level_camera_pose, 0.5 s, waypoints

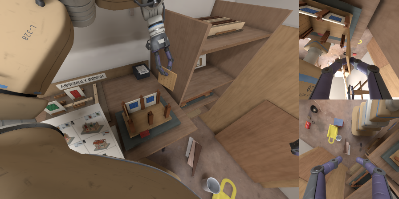R 382 264 46, -1 100 -1, -90 0 43, 34, tips 0 -25 146, 0 25 147. L 77 263 375, 31 88 -37, 73 3 68, 0, tips 0 8 145, 0 -7 146. Base. Head 25 50. Camera 551, 0 77 64, 100 0 0
R596566262499600499410500543034t500500500i500500500 L519566344531588463573503568000t500500500i500500500 B500500500 E500500

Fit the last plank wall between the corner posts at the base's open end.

R596566262500600499410500543034 L517573337517587454591504541000t500474484i500538473 E499500
